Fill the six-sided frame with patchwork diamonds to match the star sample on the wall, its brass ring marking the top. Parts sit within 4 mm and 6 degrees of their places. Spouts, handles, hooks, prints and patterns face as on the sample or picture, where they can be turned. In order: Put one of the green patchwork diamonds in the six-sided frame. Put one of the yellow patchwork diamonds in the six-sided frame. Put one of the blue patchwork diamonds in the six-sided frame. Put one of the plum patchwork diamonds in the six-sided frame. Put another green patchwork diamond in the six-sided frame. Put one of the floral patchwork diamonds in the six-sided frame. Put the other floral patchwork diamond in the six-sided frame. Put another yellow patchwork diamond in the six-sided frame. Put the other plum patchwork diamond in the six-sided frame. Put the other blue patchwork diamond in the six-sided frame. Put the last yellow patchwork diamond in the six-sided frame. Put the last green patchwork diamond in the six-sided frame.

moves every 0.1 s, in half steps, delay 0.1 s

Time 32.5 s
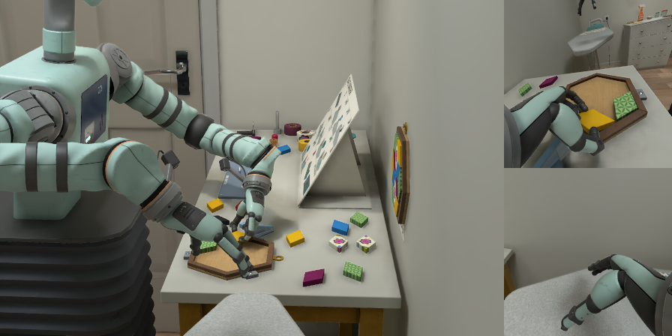C520 R487628499525591534581500442080t513490603i518589604m503590605e383583487 L487675617451585481460497591020t513484591i514439592m505463556e460640708

Lt501498499m500500501
hold
Lt500497499i500505498m500500499
Li500506498
Lt500497499m500500498
L498498500500498500500m500500498
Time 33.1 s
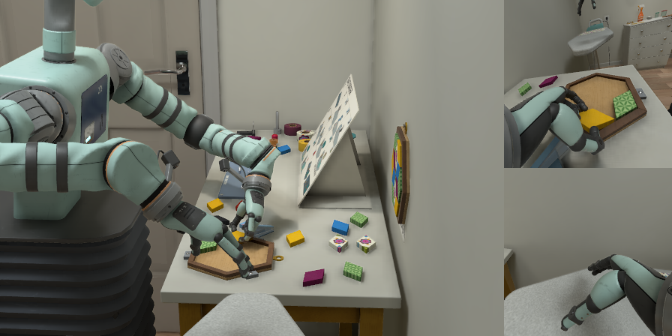C520 R487628499525591534581500442080t513490603i518589604m503590605e383583487 L487675617451585481460497591020t514484590i514439592m505463556e459640708

L500498500500496500500
L498498499500494500500m500499498
L498498499499494504500
L500500500495496512500t500498499
L500502502491498514500t499499499i500504499m500500502
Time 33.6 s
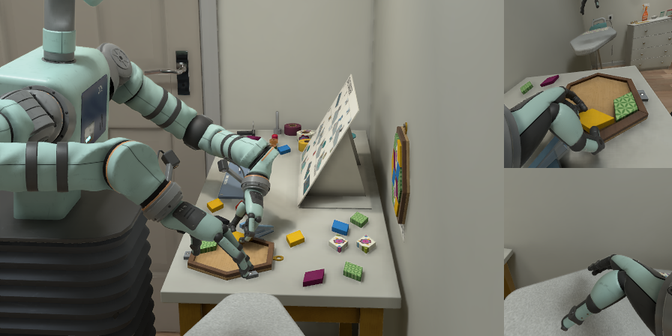C520 R487628499525591534581500442080t513490603i518589604m503590605e383583487 L487675617451584479456497590021t514484591i514439592m505462553e459641708

L499502504493500514500i501504499m500501503
L497502505495500512500
Li501505499
L497502505499500502500t499498500
hold
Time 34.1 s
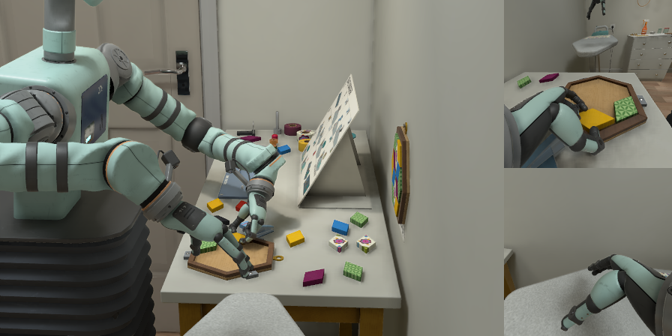C520 R487628499525591534581500442080t513490603i518589604m503590605e383583487 L487675617442577474456497590020t514484590i514439592m505463555e458642708

Lt499497499i500506498m500500499
hold
Lm500499498
Lt499496499
L497500503
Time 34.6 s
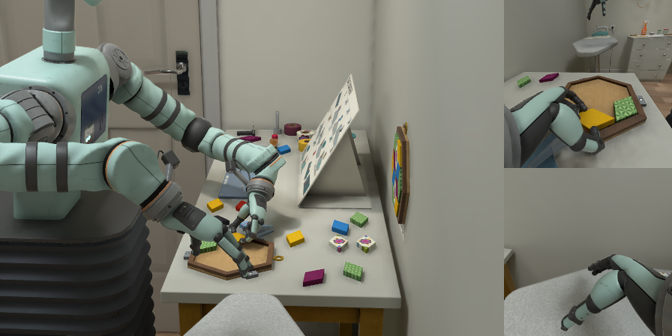C520 R487628499525591534581500442080t513490603i518589604m503590605e383583487 L487675617442577473456498590020t514484590i514439591m505462554e458642708

L497498503
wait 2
L497498505t500498499i501503499
Lt501500500i500501500
L497498505t500501500i500499500
Lt500502500i500498500
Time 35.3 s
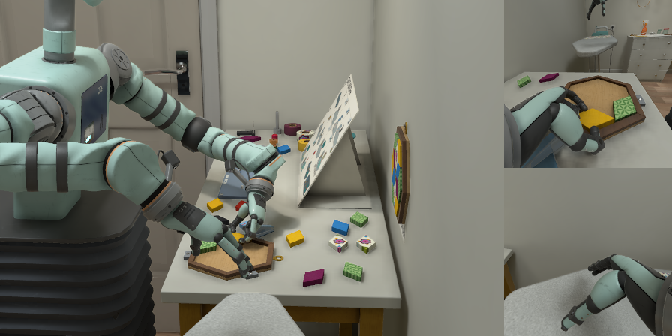C520 R487628499525591534581500442080t513490603i518589604m503590605e383583487 L486675617442577473456497590021t514484591i514438592m505462553e458642708

L499496502t499503500i499497500
Lt498504500i499497500
Lt499503500i499497500m500500501
L498486500t499503500i500497500m500501504
L499476502m500501506
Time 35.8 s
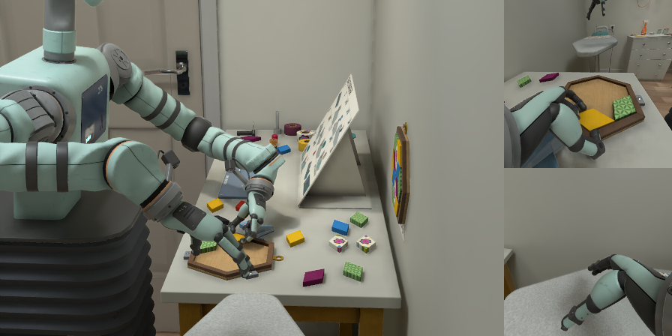C520 R487628499525591534581500442080t513490603i518589604m503590605e383583487 L486675618442577474456497590027t513488591i513434592m505462554e458642708

L502472508t500501500m500501506
L506470515501500498500m500500505
L514462532503498495500
L522456548504496491500
L529462569505496486500
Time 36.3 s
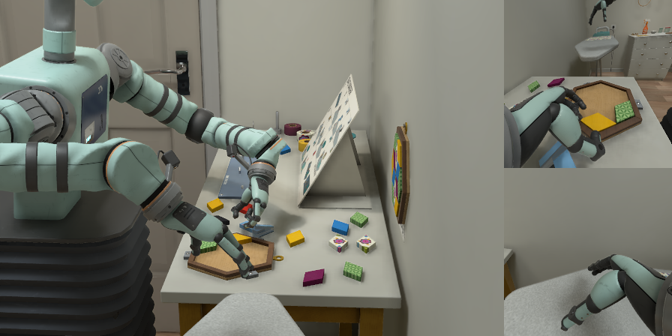C520 R487628499525591534581500442080t513490603i518589604m503590605e383583487 L489666623444579474455497589029t513489591i513433592m505463562e460637712

L533470587507496486500
L533476595508496484500
L533480595508496484500e477474549
L534484597510494483500
L534486597510494483500
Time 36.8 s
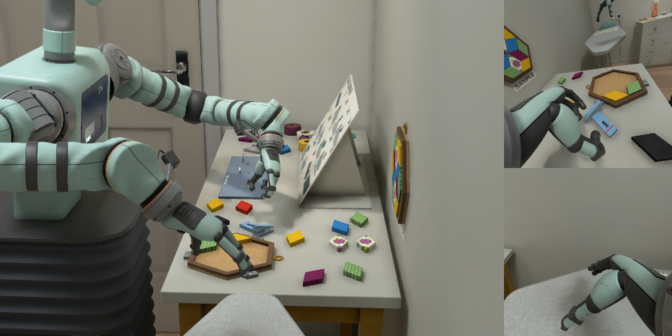C520 R487627499525591534581500442080t513490603i518589604m503590605e383583487 L499660647458588478450498587029t513489591i513433592m505463562e455628727

L532488597510496483500
L529490596510496483500
L527494596510494483500
L526494599510494483500
L524496599512494483500
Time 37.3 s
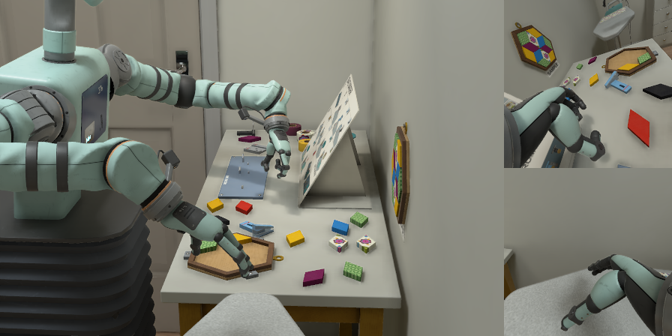C520 R487627499525591534581500442080t513490603i518589604m503590605e383583487 L508658675475596485445498584029t513489591i513433592m505463562e447621739

L522498600512494483500
L520498600512494483500
L518500599512494483500
L516502599512494483500e469498516
L514502600512494483500
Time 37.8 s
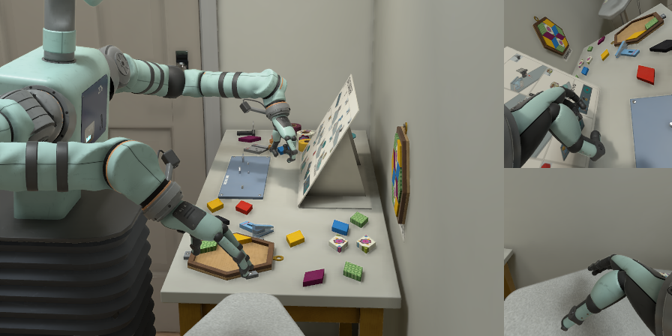C520 R487627500525591534581500442080t513490603i518589604m503590605e383583487 L514658703492600495440499580029t513489591i513433592m505463562e438615746

L510506601512494483500
L508506601514494482500
L508508601514494482500
L505508599513494485500
L503510600513494485500
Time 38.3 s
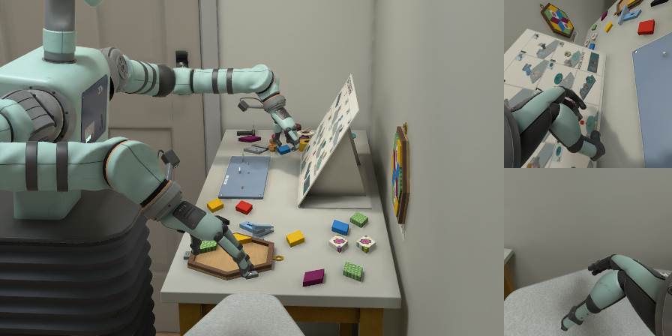C520 R487627500525591534581500442080t513490603i518589604m503590605e383583487 L518661732508599507436500577029t513489591i513433592m505463562e429615749

L503512598515494484500
L501514598515494484500
L499516599515494484500
L497518599515494484500
L496520596515494484500
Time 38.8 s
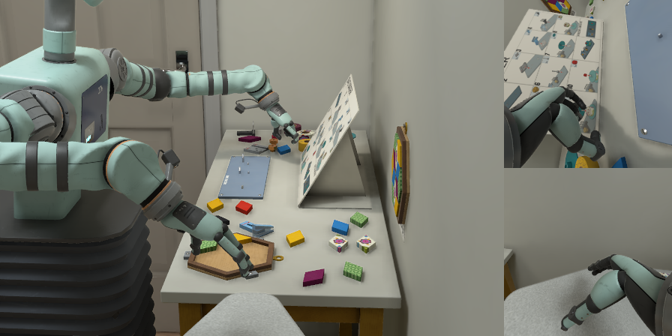C520 R487627500525591534581500442080t513490603i518589604m503590605e383583487 L518665760522596520432500573029t513489591i513433592m505463562e426618749

L497524581513494487500
L497528563510494491500
L497524540507496494500
L498520519505498497500
L499510506
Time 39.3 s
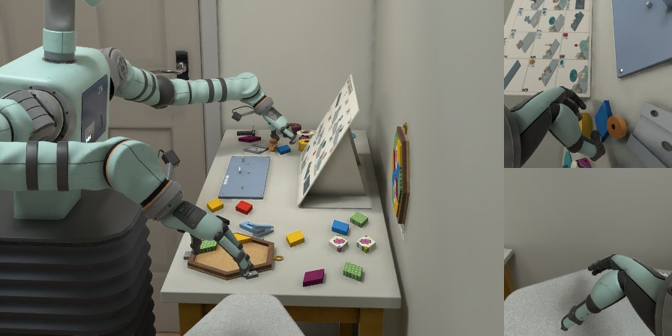C520 R487627500525591534581500442080t513490603i518589604m503590605e383583487 L518672779529591529429500570029t513489591i513433592m505463562e429622747

hold
hold
L498496499
hold
L498502500500502498500
L497510503500506498500
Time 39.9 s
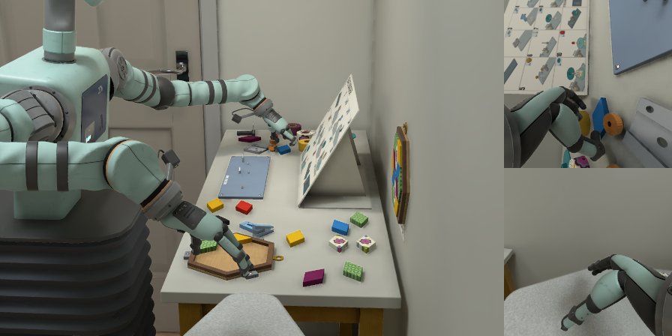C520 R487627500525591534581500442080t513490603i518589604m503590605e383583487 L518673779529591530429500570029t513489591i513433592m505463562e429623746

L499512504500506500500
L499512502
L498508499500502500500
L498504499
hold
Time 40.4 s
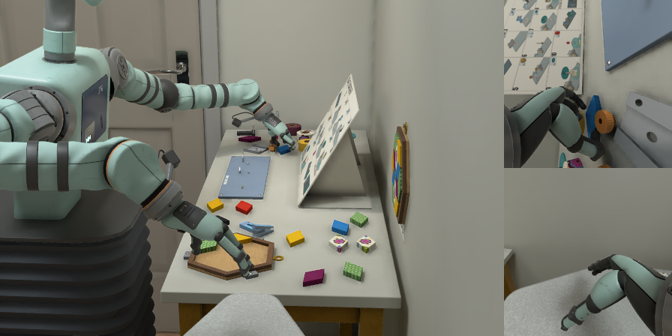C520 R487627500525591534581500442080t513490603i518589604m503590605e383583487 L518677780531591529431500573029t513489591i513433592m505463562e432625745

hold
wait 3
L498496499
L497496497
hold
hold
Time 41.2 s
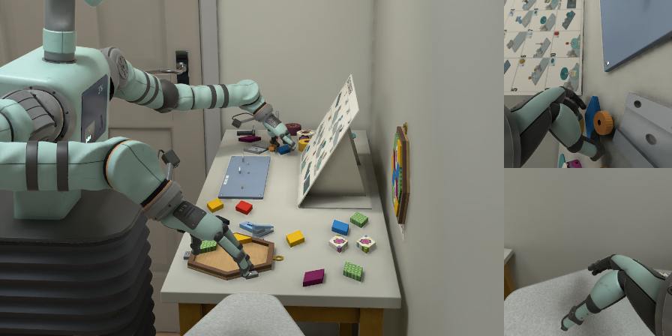C520 R487627500525591534581500442080t513490603i518589604m503590605e383583487 L518677779531591529432500573029t513489591i513433592m505463562e432625744

hold
Lt501495500i500505500
hold
Li501505500
Lt501497500i501505500
Lt500498500i500505500
Lt500502500i500501500
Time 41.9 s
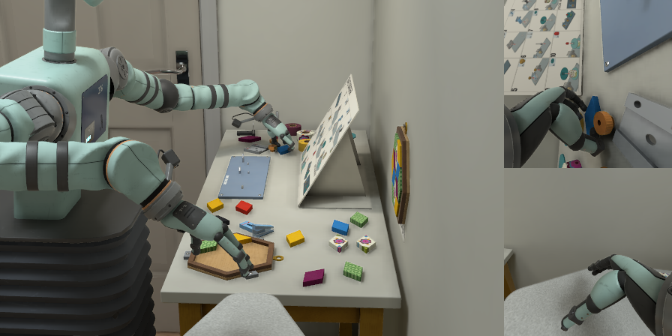C520 R487627500525591534581500442080t513490603i518589604m503590605e383583487 L518677779531591529432500573021t514484591i514439592m505463562e432625745

Lt499500500i500502499m500500499
Lt500498499i500503498m500500497
L500492500t501496499i501504499
L501480498t501495499i501504499m500500497
L501468498t500496499m500500497
